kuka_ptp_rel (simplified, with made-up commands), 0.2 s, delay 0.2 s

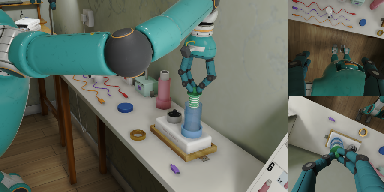R joints 80 97 -37 92 -80 103 93, 477 -462 200, -2 0 -100, -29 96 1, 3, tips 0 -10 145, 12 11 147, -12 9 147. L joints 146 63 -60 119 -43 103 9, 290 91 368, 1 0 -100, 0 -100 0, 126, tips 0 75 145, 12 -74 147, -12 -74 147. Torso joints 380. Camera -170 -1062 572, 56 72 -42, 79 -61 1

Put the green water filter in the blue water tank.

R: PTP_REL {A1 -1.42, A2 -0.16, A3 -0.43, A4 0.46, A5 -0.38, A6 -1.83, A7 0.06}
R: GRIP(0.0)
